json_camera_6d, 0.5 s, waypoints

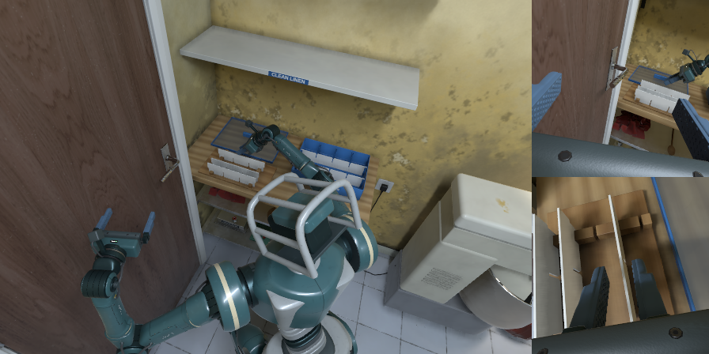R -118 -127 1434, -67 29 68, 36 -67 65, 24. L -384 108 864, 2 -68 74, 99 9 6, 110. Base. Camera 1066, 5 -68 -73
{"right": {"position": [-0.118, -0.127, 1.434], "rotation": [-0.643, -0.685, -0.343, 0.364, -0.667, 0.650], "gripper": 0.024}, "left": {"position": [-0.384, 0.108, 0.864], "rotation": [0.103, -0.731, -0.674, 0.995, 0.087, 0.057], "gripper": 0.110}, "base": [0.000, 0.000, 0.000]}

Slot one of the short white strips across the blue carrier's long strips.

{"right": {"position": [-0.120, -0.098, 1.465], "rotation": [-0.642, -0.685, -0.344, 0.364, -0.667, 0.650], "gripper": 0.024}, "left": {"position": [-0.384, 0.108, 0.864], "rotation": [0.102, -0.731, -0.675, 0.995, 0.087, 0.057], "gripper": 0.110}, "base": [0.000, 0.000, 0.000]}
